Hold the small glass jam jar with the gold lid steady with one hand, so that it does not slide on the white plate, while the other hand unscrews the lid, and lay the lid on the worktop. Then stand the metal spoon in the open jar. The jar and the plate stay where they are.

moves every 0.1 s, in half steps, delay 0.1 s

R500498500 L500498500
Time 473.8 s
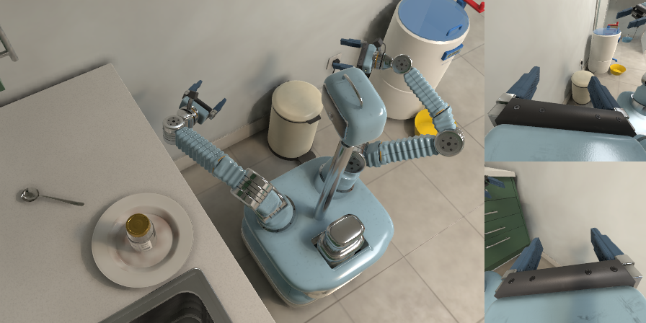C559 R592812556408516536531474591094e690836477 L479813507547522585581527448094e513800406

R500492500 L500492500
R500480500e500484500 L501480498e500484500
R501464498e500466500 L501464498e500466500
R501450498e500454500 L501450498e500454500
R501444498e498450499 L500444500e500454500
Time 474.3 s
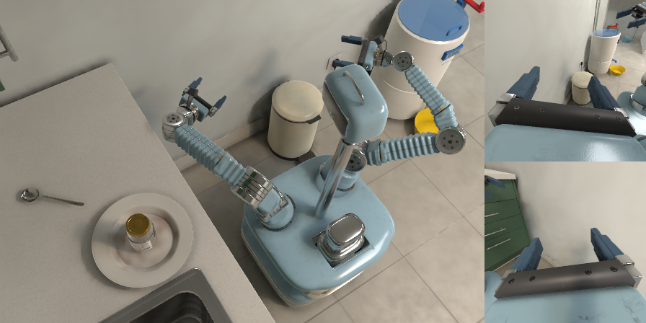C559 R592806556408516536531474592094e689831477 L479807507547522585581527448094e513795406

R498446499e497450501 L500446500e500456500
R498450499e500454500 L500452500e500456500
R500454500e500456500 L499456497e500456500
R501454498e500456500 L499454497e500456500
R501454498e500456500 L501452498e500456500
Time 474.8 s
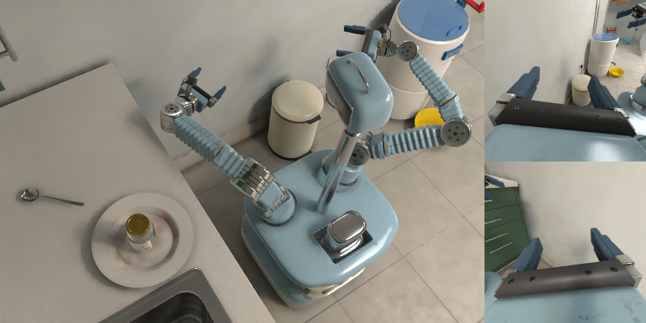C559 R592794556408516536531474592094e689819477 L479795507547522585581527448094e513783406

R501458498e503460499 L500458500e500456500
R500470500e504466500 L500470500e500458500
hold
hold
hold
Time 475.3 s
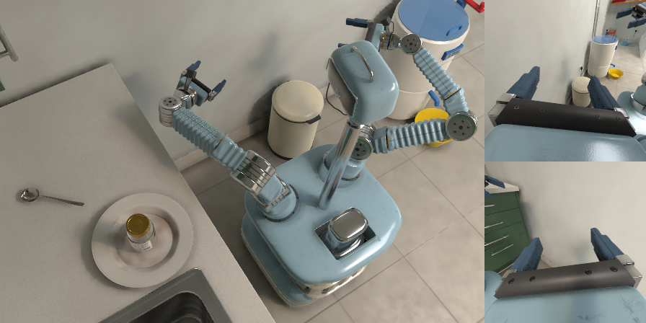C559 R592789556408516536531474592094e690812477 L479789507547522585581527448094e513776406

hold
R501496498
R499496497 L501496498
R467484481498498505500 L500486465493484497500
R419466456494494513500 L500472419481460494500
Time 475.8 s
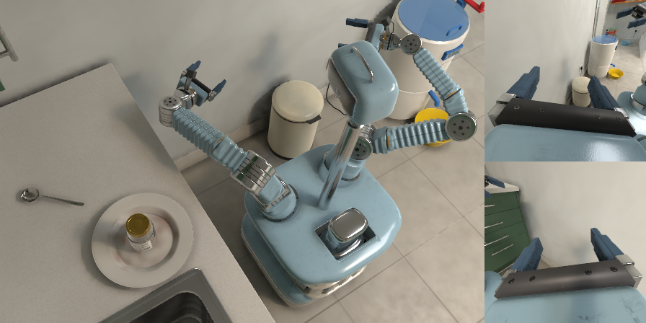C559 R590788555408515535531475592094e689812477 L479789505545523586583526450094e514776404

R386452435495492517500 L501460383474442491500
R379450432494492519500e475460526 L501458374470438489500
R379452432493492521500e472456534 L497460372472440490500
R379452427493490521500e466452538 L494462369474442491500
R380456419495488517500e460448537 L491464365477444492500
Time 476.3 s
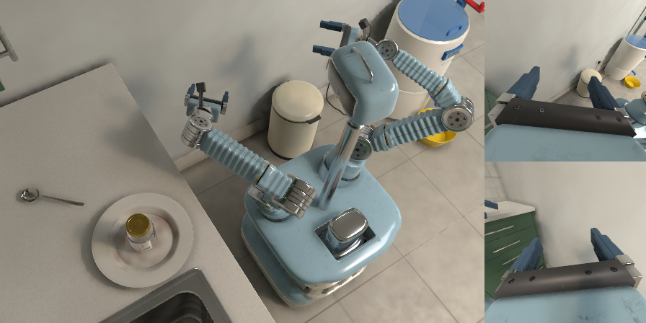C559 R561776538404503528528485595094e682800483 L479779474501541591599511494094e547783391

R383460414495486515500e453448538 L488468364478446495500
R388466407496486514500e449450537 L483470364482450496500
R393470401497484512500 L479472362486452498500
R396472393498482510500 L476474361490454498500
R399476391498480510500 L472476359492456499500
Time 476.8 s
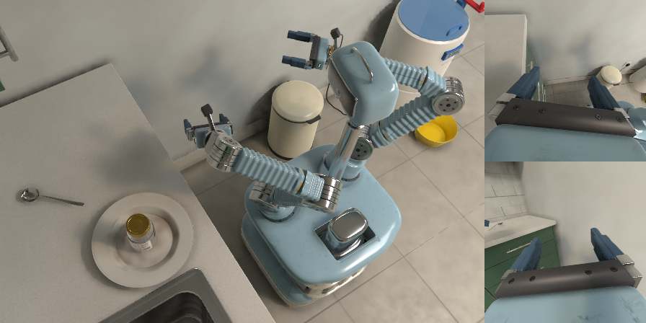C559 R533769515402494516517491598094e668787490 L475772440465553577593510536094e562785396

R403482388497480507500 L469478360494458499500
R405484382498478504500 L469480360498460499500
R409488379499478502500 L467482361501462498500
R412490376501476503500 L465484360503464499500
R414492373500476500500 L462486361504464500500
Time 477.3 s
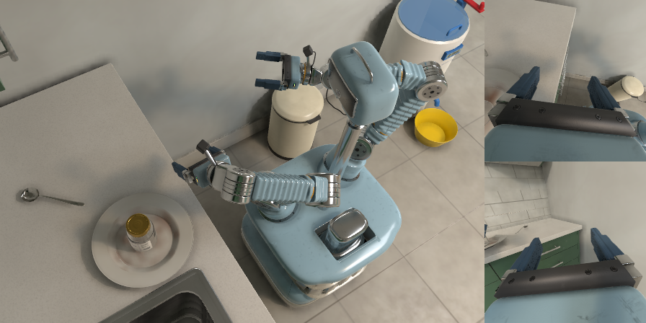C559 R510766486400491499499493600094e648776495 L468767405442554561576509565094e560784397

R417494370501474498500 L462486361508466501500
R422496370500474496500 L461488361508468501500
R427500368500472496500 L459490364511468500500
R428502364501472494500 L459490364511468500500
R430504365501472492500 L461488365510468502500
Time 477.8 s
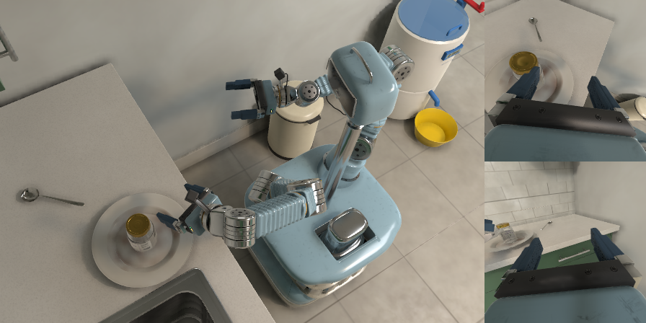C559 R491767453403496477478494597094e618771505 L460765370426549547555502584094e546784389

R433506364501472492500 L471490402506476501500
R437506365501470492500 L484494456
R438508366502470490500 L494494493
R441508365502470490500
R441508365502470490500
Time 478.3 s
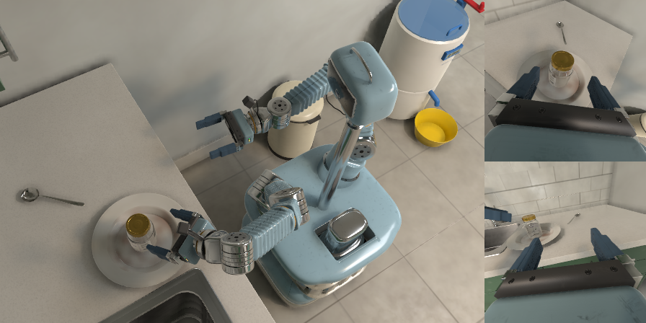C559 R475770419411505455455496589094e588775497 L456764357422547540546499589094e538786384

R441508365502470490500
R440508367500472489500
R442508368500472489500
R457508405501478494500
R477506457
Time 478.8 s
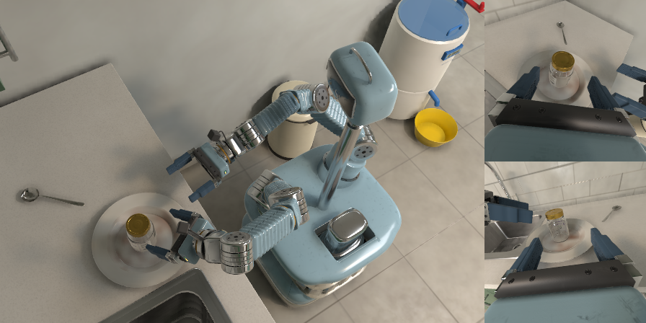C559 R461773387425515436435500576094e556795479 L456764357422547540545500589094e538785385

hold
hold
hold
hold
hold
R504496502
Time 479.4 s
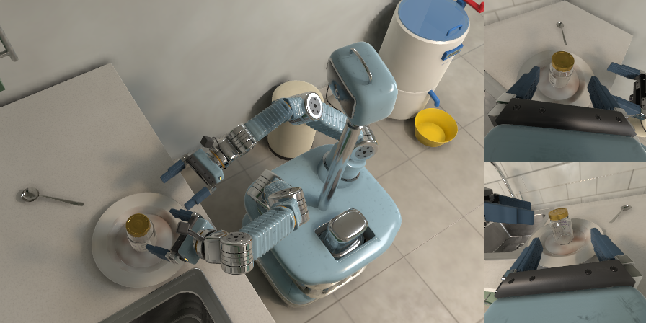C559 R460773386425514435434499575094e555796478 L456764357422547541546500589094e538786385

R504494502 L504494502
hold
hold
hold
R489500480493504506500 L482500507502510505497
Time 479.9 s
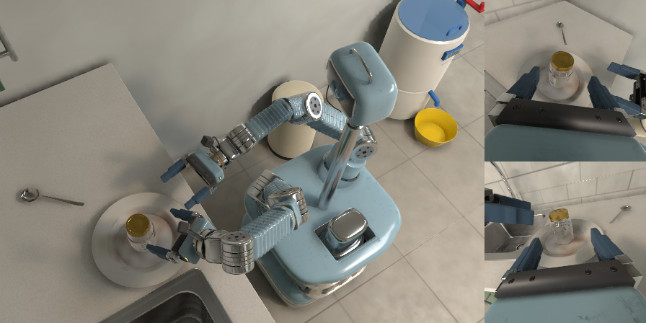C559 R460773386425514435434500575094e555796478 L456763357422547541546500589094e538786385

R477504457488508512500 L465504511505520509493
R469508441486510518500 L453506512507524510500
R470504448488510519500 L455506513507524510497
R475502458489508515500 L460506517505522509500
R477504468491506511500 L464508517504520506497
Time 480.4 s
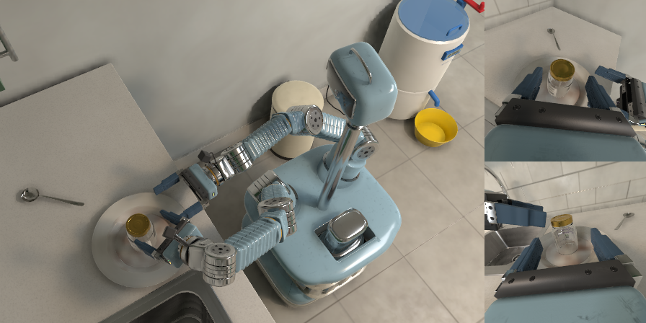C559 R454774375421499439439500579094e555800463 L447765359427540555560499580084e526791377

R478502475493504510500 L471508520503516503500
R478502480494504508496 L475510522501514503497
R480502480495504507500 L480510522499512502500
R481502483496502505500 L480510520500510500500
R485504494 L487506514500506500500
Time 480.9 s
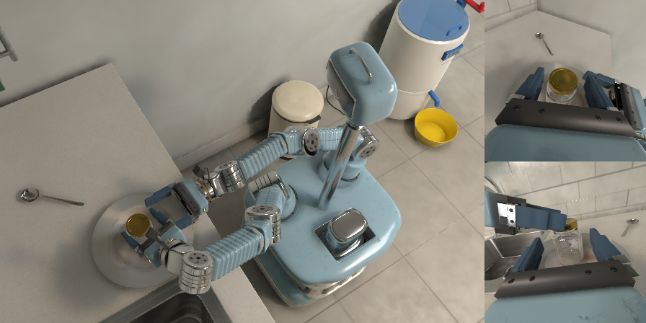C559 R448775369419491442442500581090e552813449 L439768364434537565570500571078e519794375

R492506503e499526473
hold
L504496502500500500468
hold
hold
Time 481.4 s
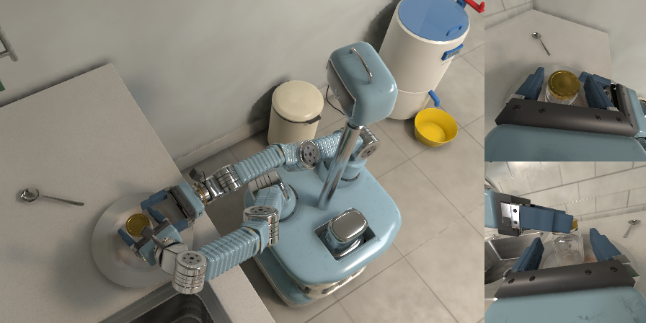C559 R447776368419490442442500581090e552816445 L438769365435537567572500570067e519794375

L501498503
hold
hold
hold
L503496503
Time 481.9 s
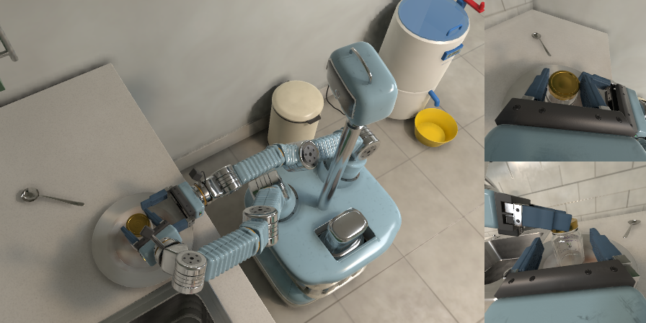C559 R447776368419490442442500581090e552816445 L438769365435537567572500570060e519794375

R503498503500500500497 L505494504
L509494508
R503498503500500500497 L513494510
L516496509
R503498503500500500496 L516496509
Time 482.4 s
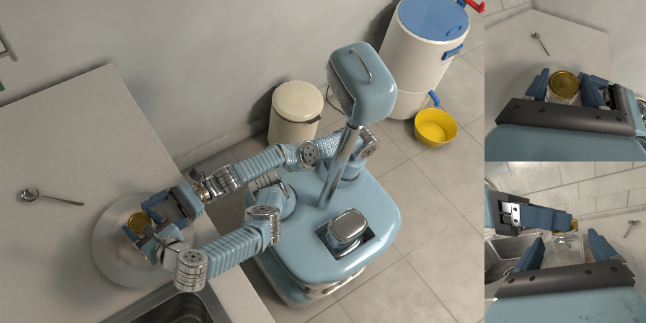C559 R446776368419490442442500581085e553816445 L440769366435537566572500570060e522793375

L512498507
L507500505
hold
L501498503
R503498503500500500496
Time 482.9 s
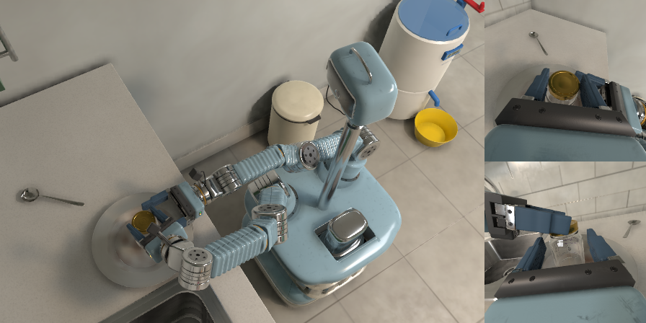C559 R447776368419490442442500581081e553816445 L442769367435537567572500570060e525792375

Re498500504
hold
hold
hold
R503498503500500500476
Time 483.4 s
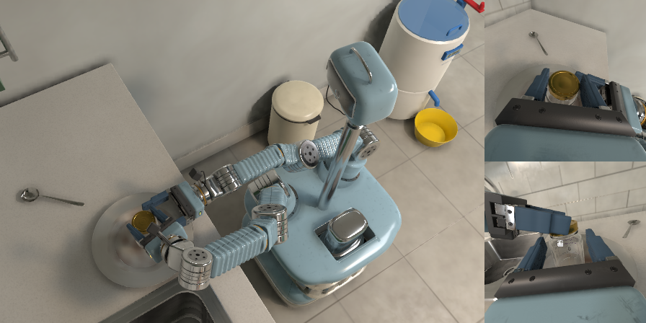C559 R446776368419490442442500581077e552816445 L441769367435537567572500570060e525792375

hold
R502498505
hold
hold
hold
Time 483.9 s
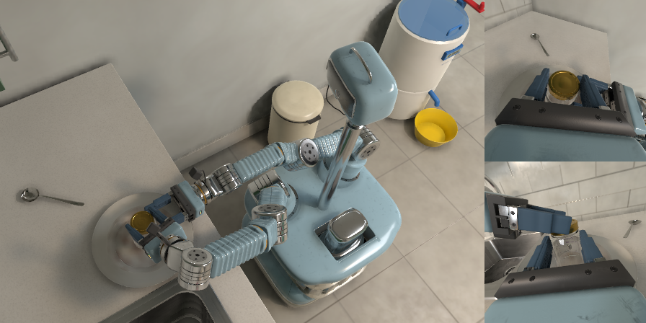C559 R447776368419491442441500581054e552815446 L441769367434537566571502570060e525792375

L509500508502498496500
L511500509502496496500
L511500509502488495500
L509500508502482495500
R499500502499502502497 L508500508502476495500
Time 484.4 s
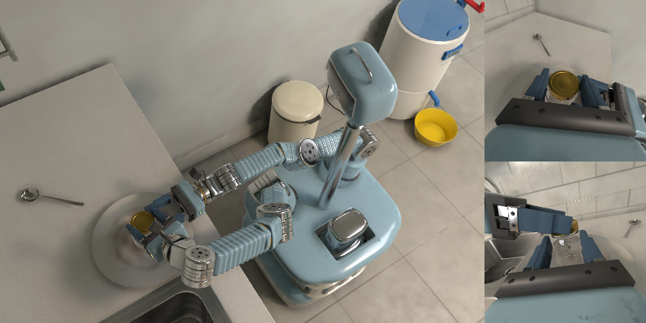C559 R447776368420491441441500581054e552815447 L441769367430536561567503575060e532790378

L508500508505476493500
L510500507505478493500
R497502503 L510502507505482493500
R497502503 L509502508505488493500
hold
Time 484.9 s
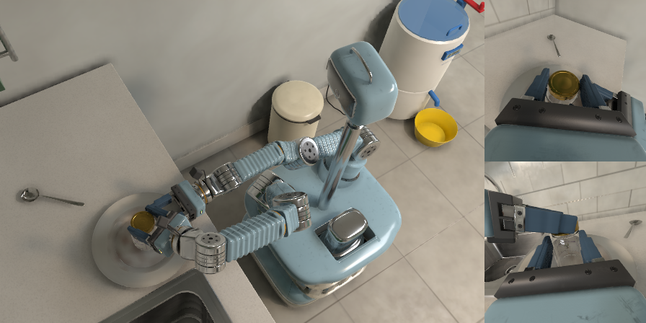C559 R447776368420492440440499580052e552815447 L441769366420536547552504585060e541786384

hold
R495502502497506503520 L509500510
R497502501497506503533
R497502501e505512485 L510498511505504493500
R497502501497504501500 L514496513505508493500
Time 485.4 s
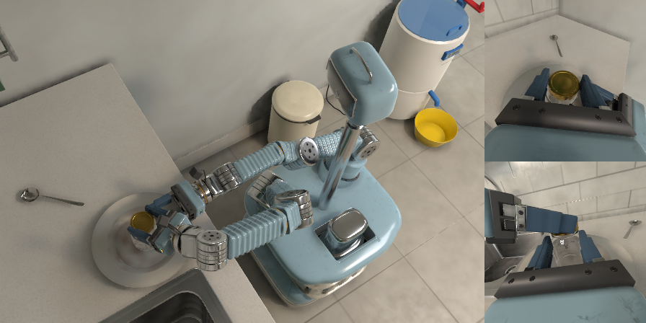C559 R447776368420491441441499581052e552815447 L440769366419536546551504586060e541787384

L518496514505518493500
L518496514504524495500
R501498503 L513496510503530499500
L510496511500530500500
L508498508499520502500
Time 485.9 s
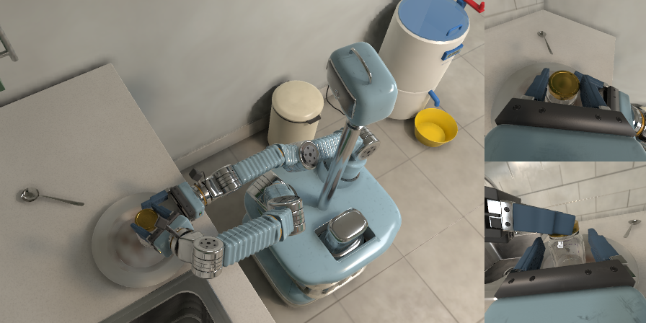C559 R447777368419490442442500581085e552816445 L444769368431538561566499575060e532790378

L505500504499510502500
L503498503500504500500
hold
hold
R503498503500500500495
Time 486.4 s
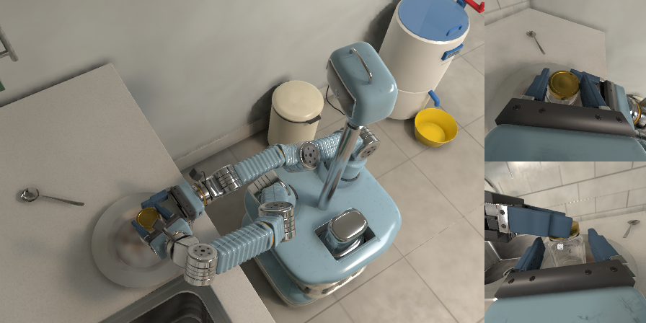C559 R446776368419490442442500582085e553816445 L444769369435538566571500570060e530791377

hold
hold
hold
R503498503500500500477
hold
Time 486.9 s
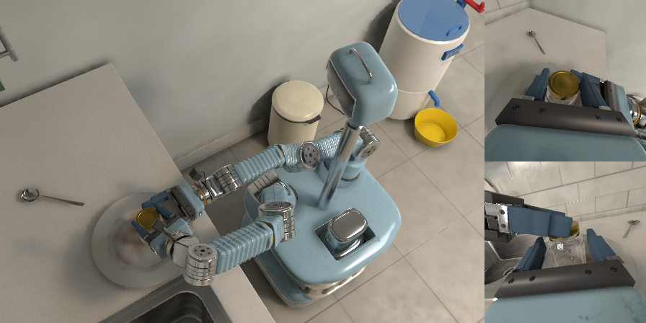C559 R446776368419490442442500582073e553816445 L444769369435538566571500570060e530791377

L502498501500500500500
hold
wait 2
L502498501500490500500
L500498500500480500500
L500498500500472500500
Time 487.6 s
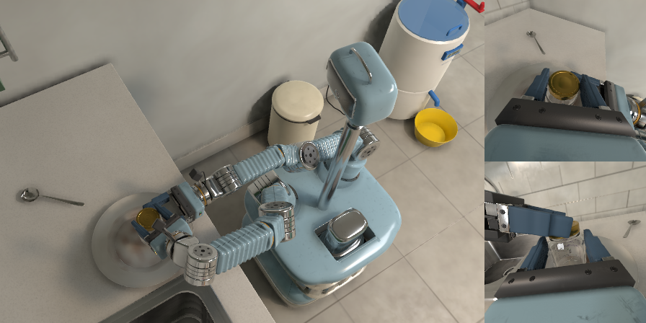C559 R447776368420490441441500581069e552816447 L444769369433537564569500572060e533790378

Re504504491 L500498500500468500500
L499498502501466498500
L501498503501468498500
L502498501501472498500
L502500501501476498500
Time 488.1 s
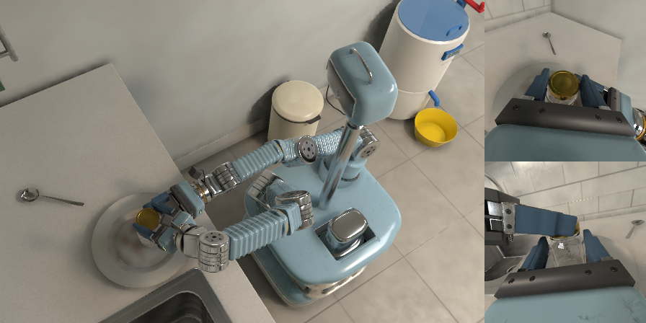C559 R447776368421490439439500579068e551814449 L444769369421537549553501585060e544786385

L502500501502482496500
hold
hold
Le508502501
Le512512488
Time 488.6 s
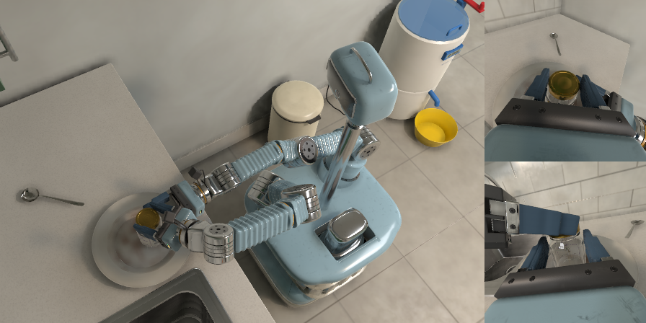C559 R447776368421491440439500580067e551815448 L443769368418537544547501588060e546785387

Le513520475
Le511526470
Le510526472
L507500505501492498500
L508500506501488498500
